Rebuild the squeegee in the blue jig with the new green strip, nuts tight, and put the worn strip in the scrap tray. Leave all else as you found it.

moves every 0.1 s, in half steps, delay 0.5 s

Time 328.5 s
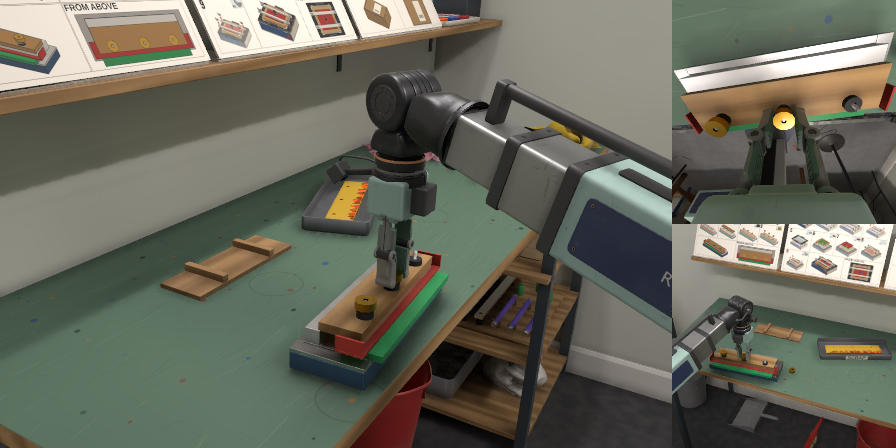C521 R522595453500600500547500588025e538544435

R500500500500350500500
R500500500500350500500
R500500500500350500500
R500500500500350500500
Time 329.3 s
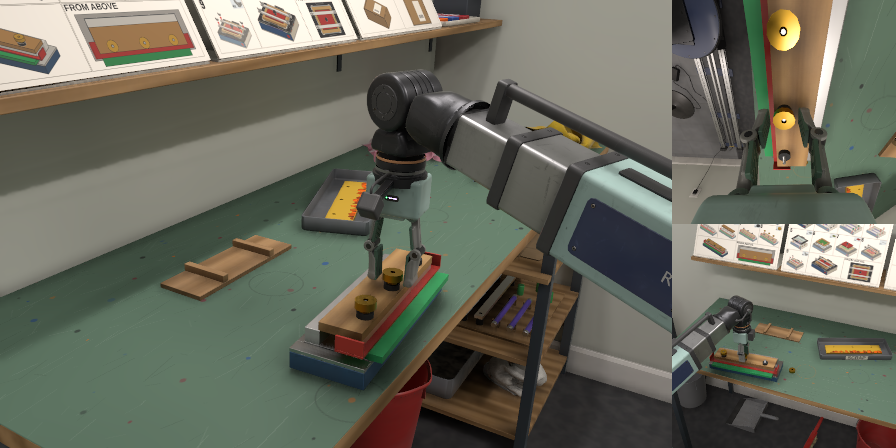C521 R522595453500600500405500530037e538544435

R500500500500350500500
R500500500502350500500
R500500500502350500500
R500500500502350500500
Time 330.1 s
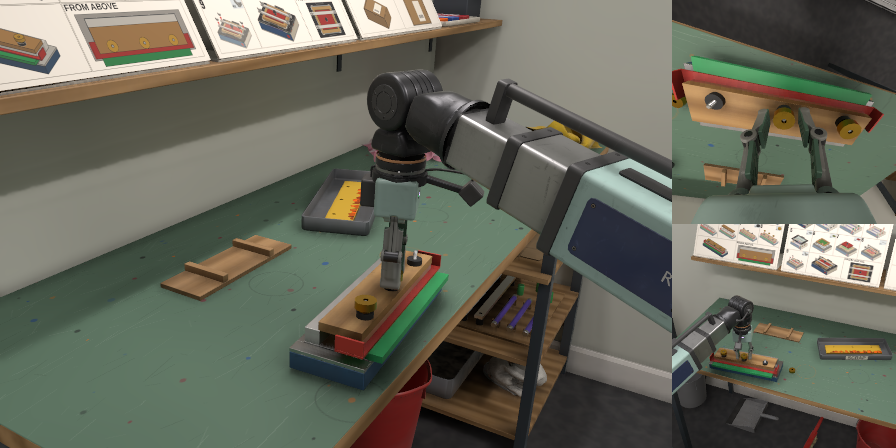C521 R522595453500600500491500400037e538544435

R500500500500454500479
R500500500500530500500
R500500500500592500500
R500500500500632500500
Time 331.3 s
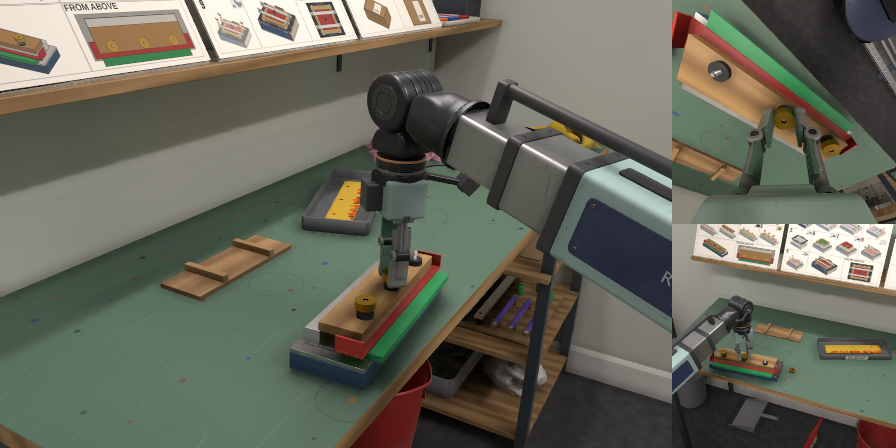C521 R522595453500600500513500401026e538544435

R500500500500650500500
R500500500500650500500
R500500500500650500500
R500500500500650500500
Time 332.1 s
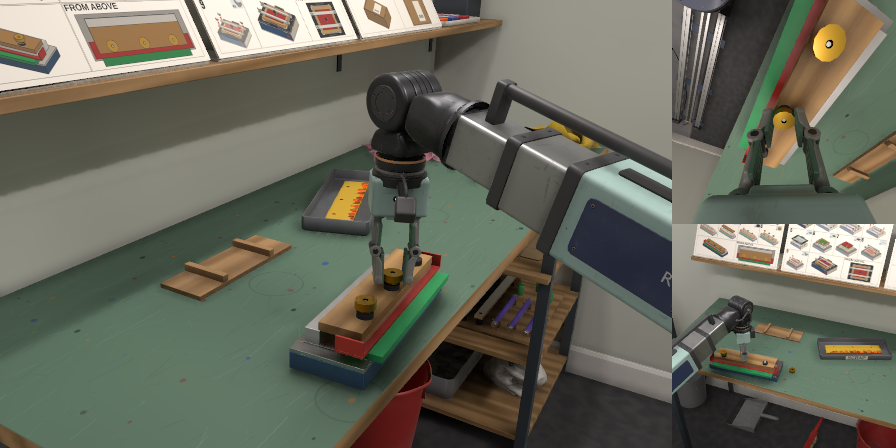C521 R522595453500600500400500508026e538544435

R500500500500582500500
R500500500500550500500
hold
R500500500500508500500
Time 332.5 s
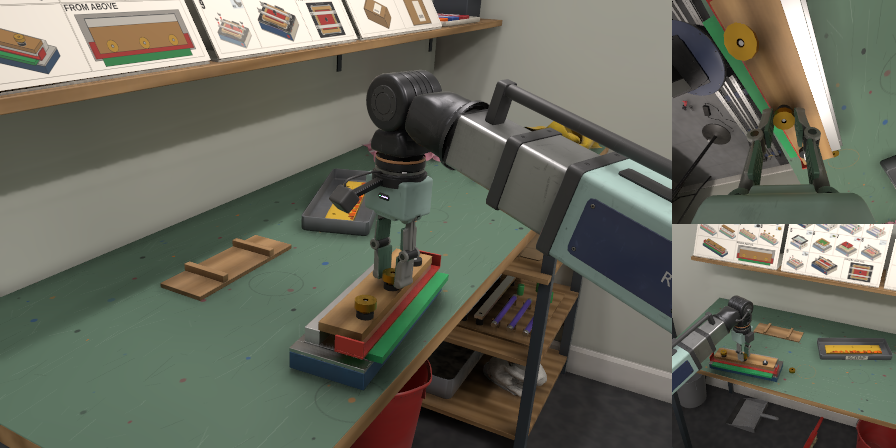C521 R522595453500600500440500580026e538544435

hold
hold
R500500500500518500500
R500500500500540500500
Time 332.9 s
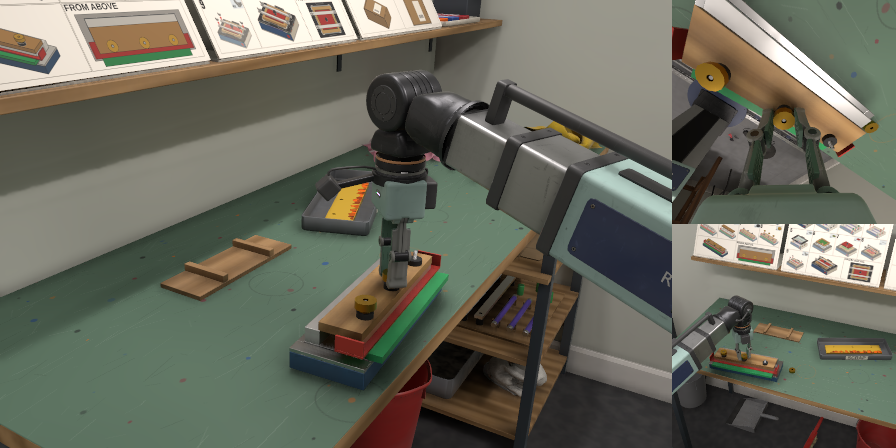C521 R522595453500600500479500598026e538544435

R500500500500562500500
R500500500500576500500
R500500500500576500500
R500500500500564500500
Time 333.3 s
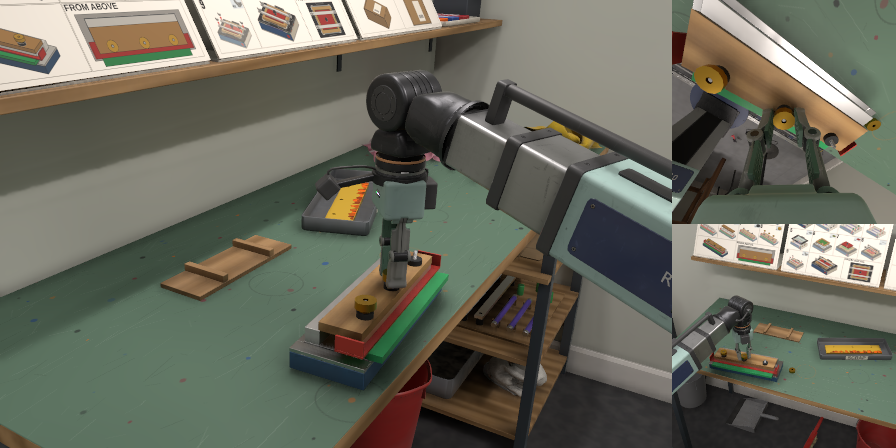C521 R522595453500600500483500598026e538544435

R500500500500542500500
hold
R500500500500510500500
hold
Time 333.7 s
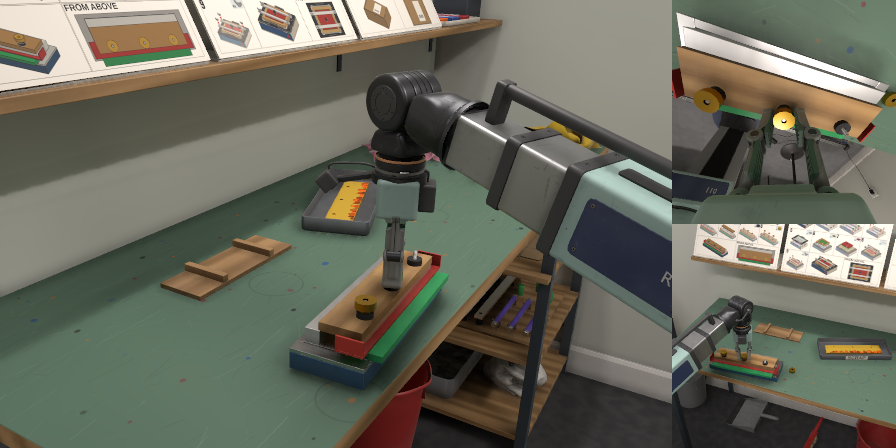C521 R522595453500600500518500598026e538544435

hold
hold
R500500500500504500514
hold
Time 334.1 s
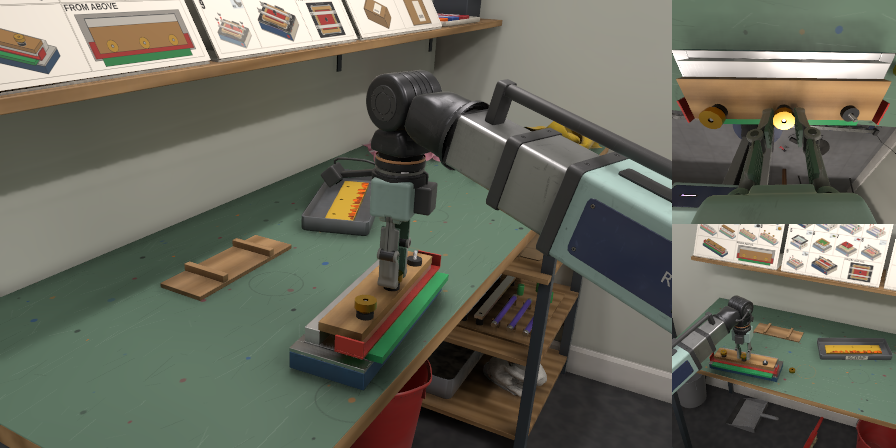C521 R522595453500600500539500592026e538544435

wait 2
R500490500
R500476500
R502464510500492500500
R507464527500478500500
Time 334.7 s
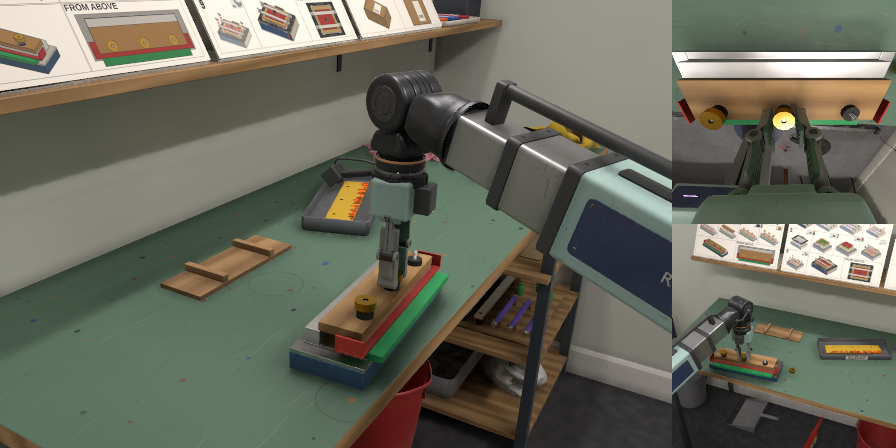C521 R522595453500600500540500591035e538544435

R511472545497452505500
R513482555491424514500
R515490564488400523500
R517496574488388531500
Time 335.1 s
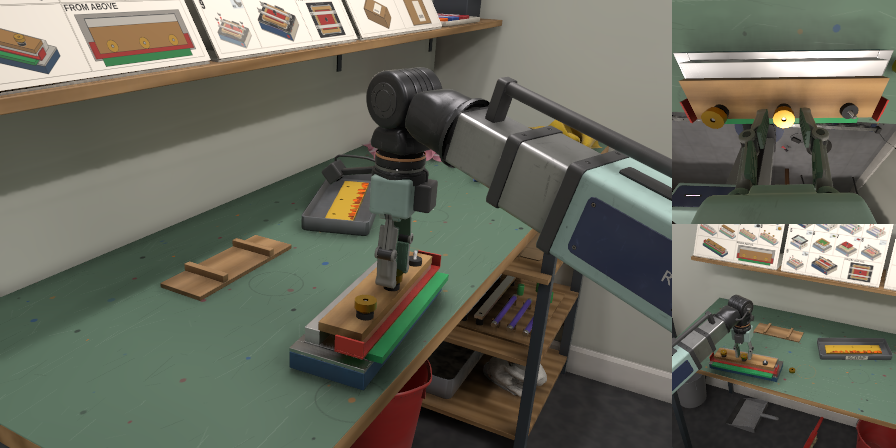C521 R522593453500600500541500591040e538543435

R519498586493382536500
R521500596496380542500
R524500601501380545500
R524502601506382548500
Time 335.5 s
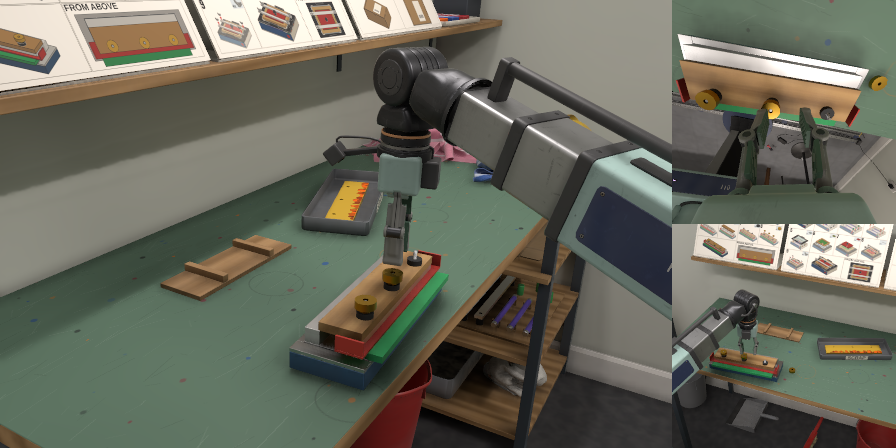C521 R523589458499600499525501597040e540538441

R524506597511384553500
R520510592513386556500
R519520584518388560500
R517528574524390560500
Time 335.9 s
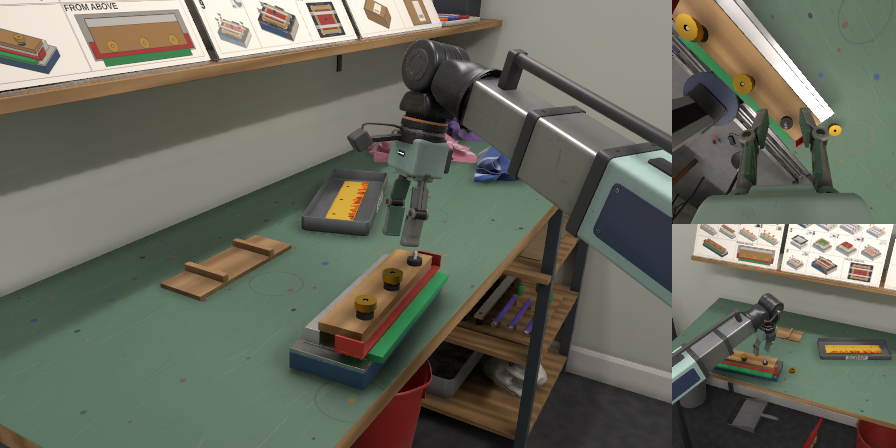C521 R527588473483597485451505587040e548538461

R514542560531396555500
R511556547536402550500
R507560533536418540500
R506550519530438529500
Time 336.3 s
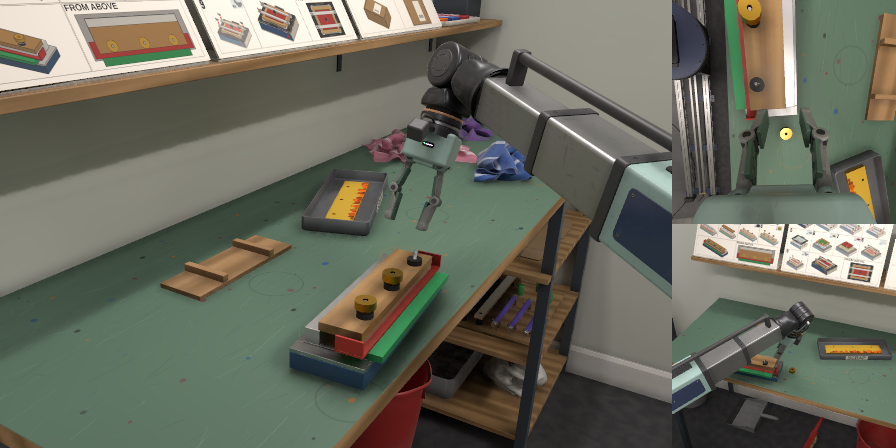C521 R531589490469591472409480536040e558542483

R502534508520460516500
R500518502
hold
R500502500502498500500
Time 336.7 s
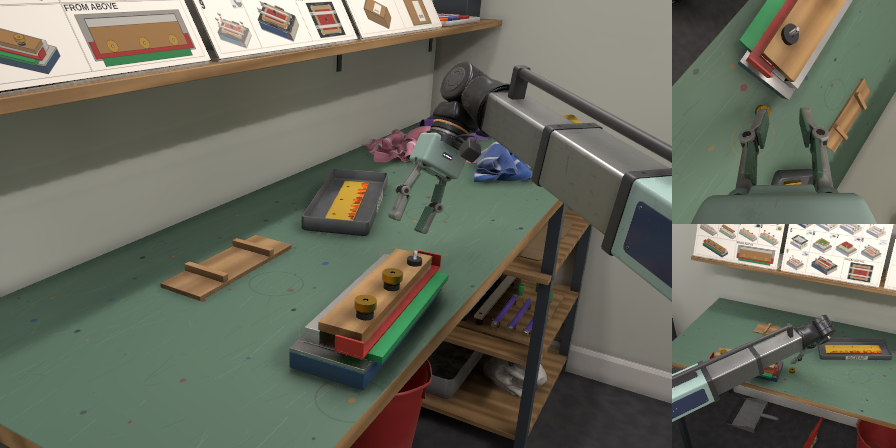C521 R533594500461584463415451480040e563551499

hold
hold
hold
hold
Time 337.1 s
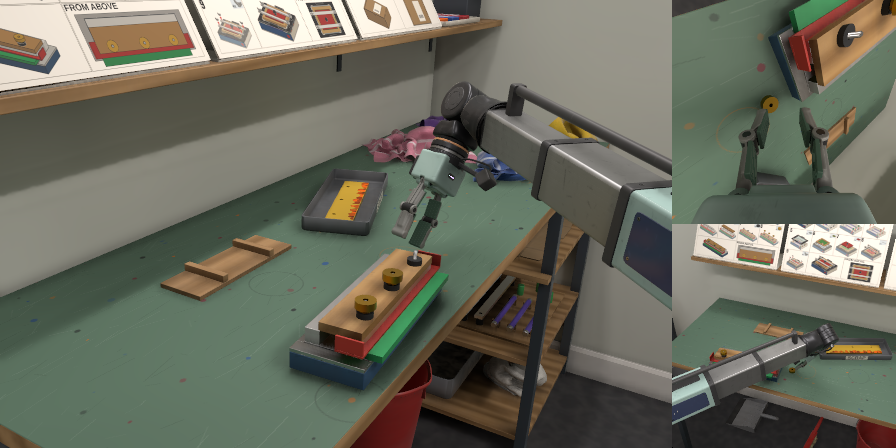C521 R534602504460584463438445444040e564557501

R500514500
R500528500
R500538500
R500536500502500498500
R500528498510500490500
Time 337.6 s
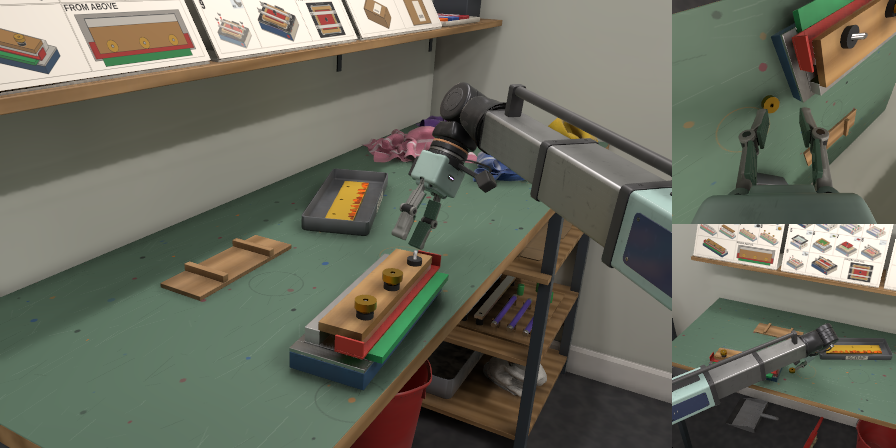C521 R534602504460584463438446443040e564557501

R497518496519500482500
R497512496525500474500
R497510496527500470500
R495510497528500468500
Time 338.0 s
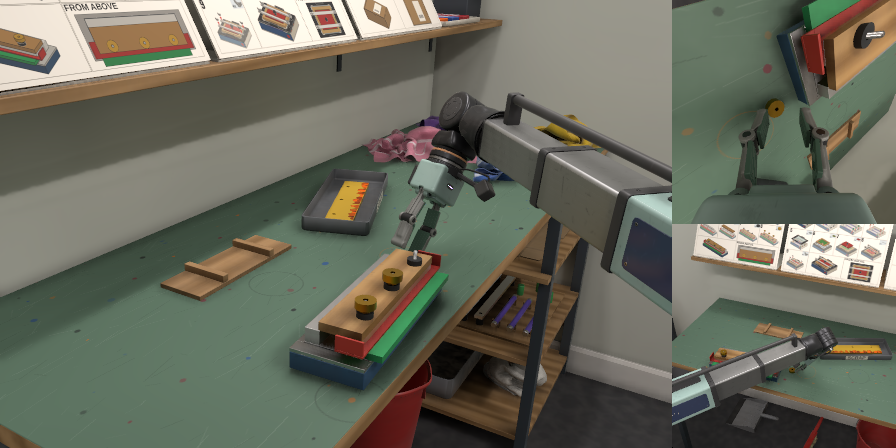C521 R534606504460584463438446443040e564560501

R495510497528500468500
R495508497529500470500
R497508496527500472500
R497508496525500474500
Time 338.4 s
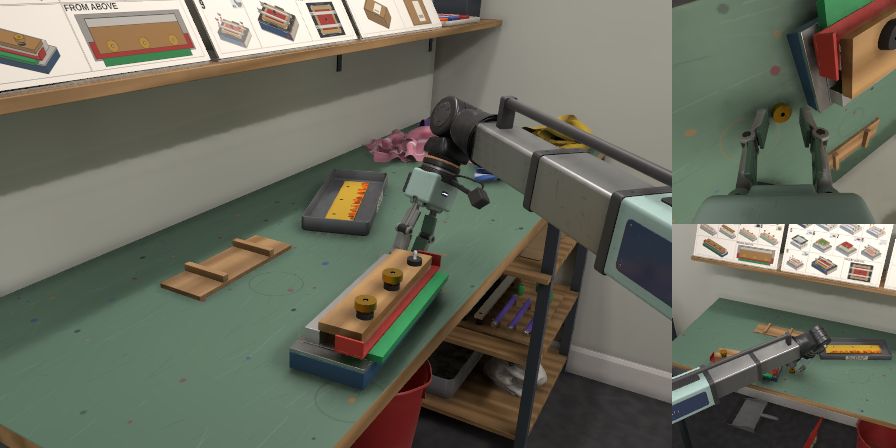C521 R533610503470591472433459438040e560561497

R497508496522500477500
R498506498513500485500
R498504498507500493500
R500504500
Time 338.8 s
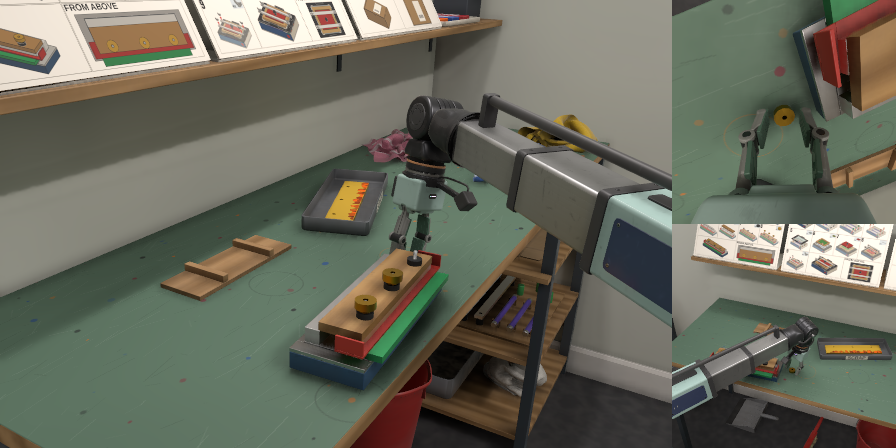C521 R533612503487598488428483433040e551558488

R500502500
hold
R500500500500500500481
hold
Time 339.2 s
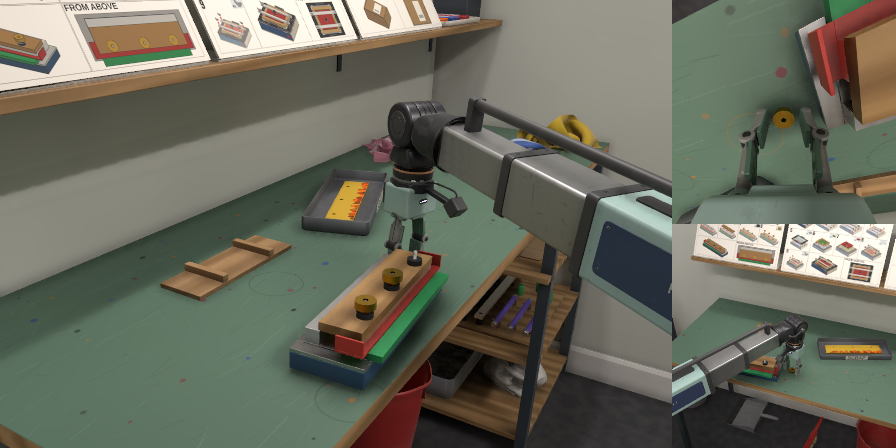C521 R532613502499600499427499432040e544558481

hold
hold
hold
R500500500500500500493
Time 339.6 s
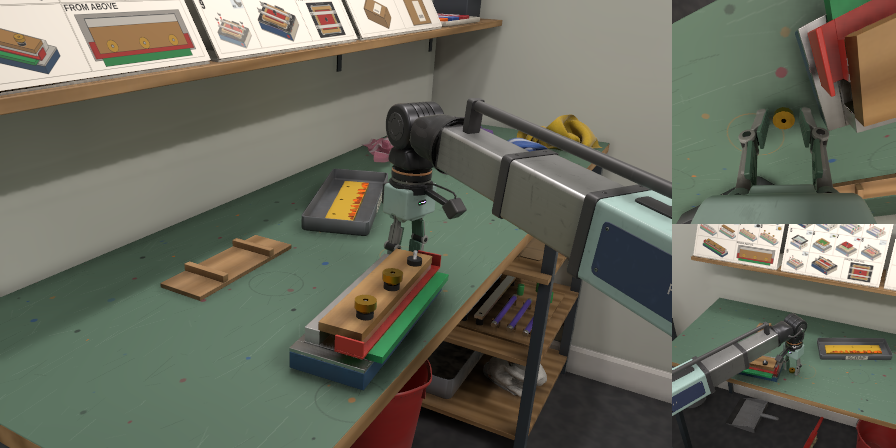C521 R532613502500600500427500432040e544559480

R500500500500500500504
hold
hold
hold
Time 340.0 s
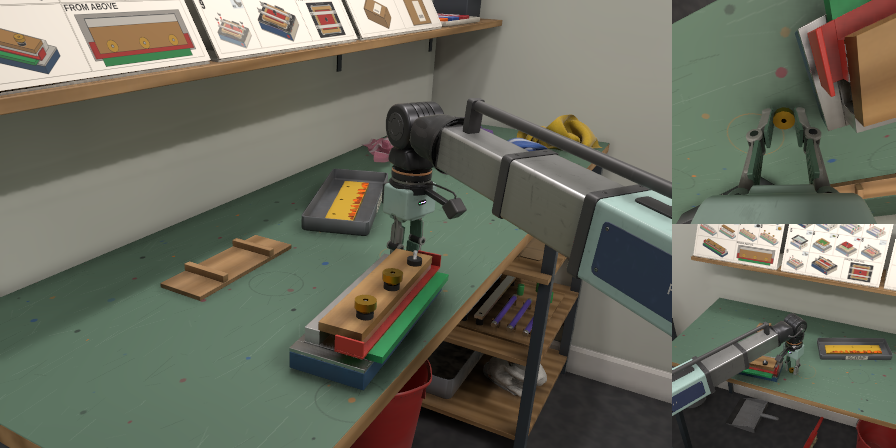C521 R532613502500600500427500432027e544559480

hold
hold
R500496502491500508500
R502492502483500518500
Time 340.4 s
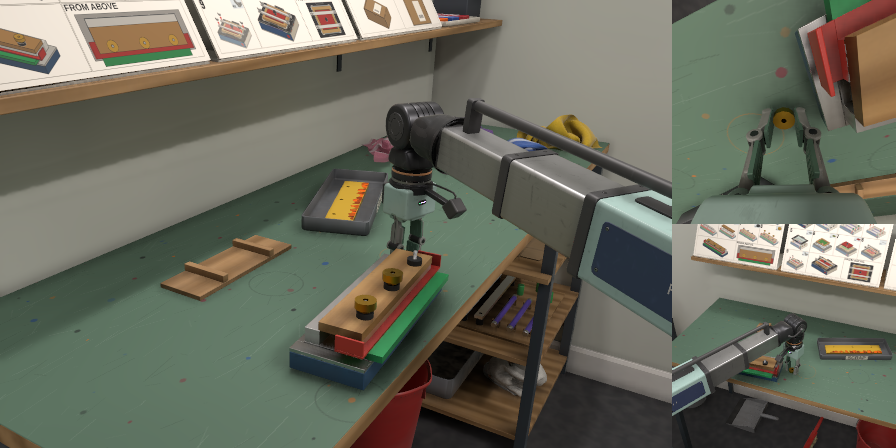C521 R532613502500600500427500432027e544559480

R505488503478500525500
R505488503477500527500
R505490503473500530500
R503490505470500533500
R505490505468500533500
R505488505468500533500
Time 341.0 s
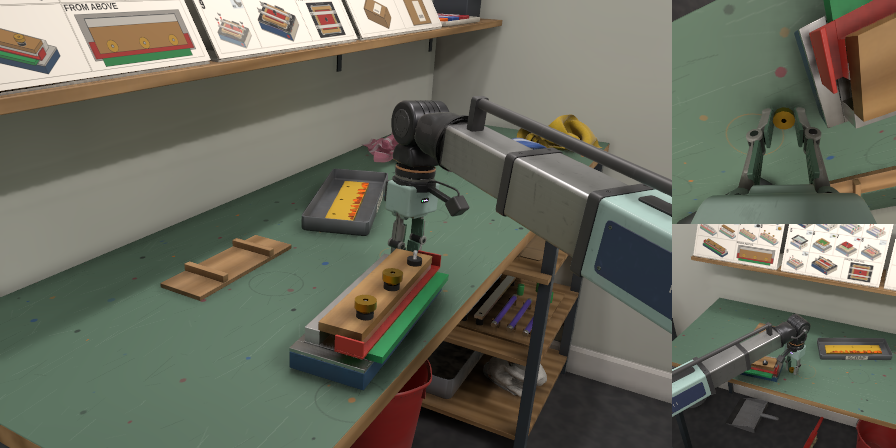C521 R532613502494600494427492432027e546558482

R503486504473500530500
R503482504478500525500
R502466502487500515500
R502450500496494509500
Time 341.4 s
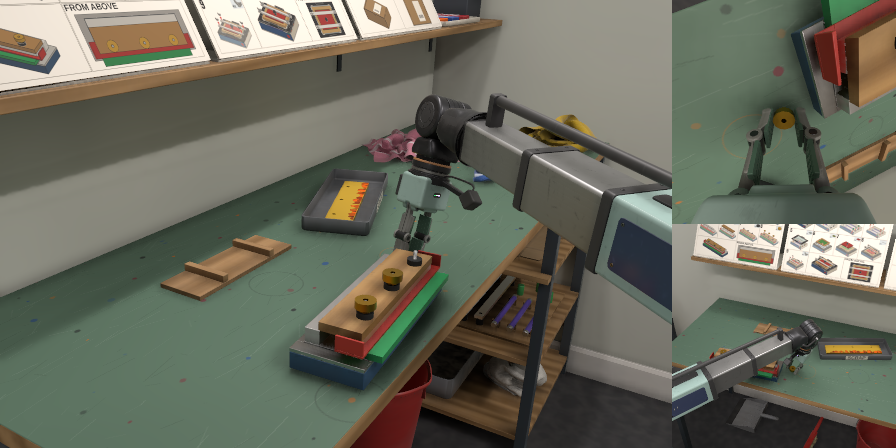C521 R533611503477595479430468436027e554559491

R500438498511470516500
R499436494528440527500
R499440486542412538500
R498442478549396543500
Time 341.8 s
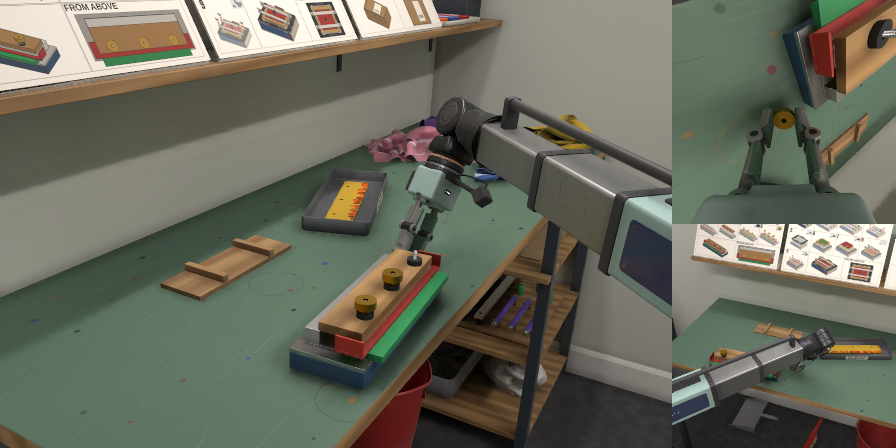C521 R534608504461585465437448442027e563561499

R498450468556388538500
R496460462563386530500
R498470451565384520500
R497478444566382511500
